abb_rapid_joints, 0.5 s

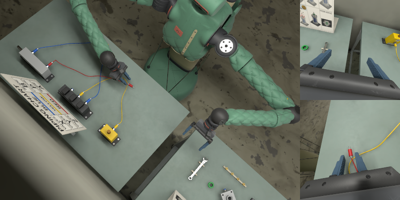R joints 95 59 -101 129 -67 47 -38, 576 -100 49, -8 66 -74, 99 12 0, 31. L joints 58 84 -41 133 -112 71 45, 651 427 209, 70 -7 -71, -9 -100 0, 110. Torso joints 577. Camera 1049 239 1634, -28 -9 -95, -63 77 11
T_ROB_R: MoveAbsJ [95.3,59.5,-101.1,129.0,-67.5,47.2,-38.4], vmax, fine, tool0;
T_ROB_R: g_MoveTo 30.5;
T_ROB_L: MoveAbsJ [57.9,84.3,-41.0,133.1,-111.6,71.0,44.9], vmax, fine, tool0;
T_ROB_L: g_MoveTo 110.0;
Set_torso [577.1];

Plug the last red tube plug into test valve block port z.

T_ROB_R: MoveAbsJ [93.5,57.2,-102.2,128.8,-70.8,44.8,-36.5], vmax, fine, tool0;
